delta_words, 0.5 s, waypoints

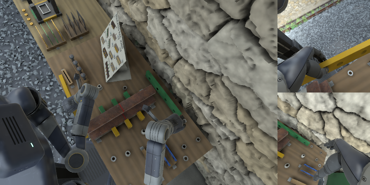R 193 859 213, 0 100 0, 83 0 56, 96, tips 15 -12 123, 21 106 124, 4 106 125, -13 107 122, -28 104 102. L -307 1017 363, -11 97 22, 90 0 44, 14, tips 15 -32 124, 23 -62 125, 6 -61 125, -10 -43 56, -22 -42 51. Base. Camera 1286, 6 91 40, 100 -7 0

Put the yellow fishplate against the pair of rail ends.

R near 1 tipaway 0 L right 133 up 24 near 22 cw 33 close 14t503472489i499513495m500514493r500501501l500500500 B500500500
